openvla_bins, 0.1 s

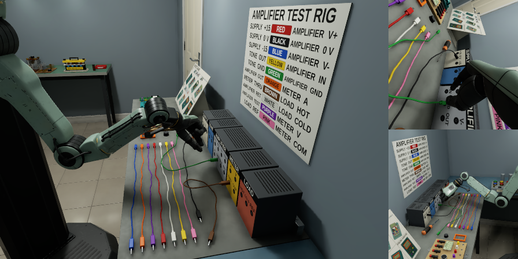R 21 63 949, 58 76 29, 20 -48 85, 7, tips 19 37 149, 21 75 150, 8 52 89, -13 49 79. Base. Camera 576, 1 -90 -44

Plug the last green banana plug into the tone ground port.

123 122 131 132 136 139 16 128 128 128 128 128 128 128 128 128 128 128 128 128 128 128
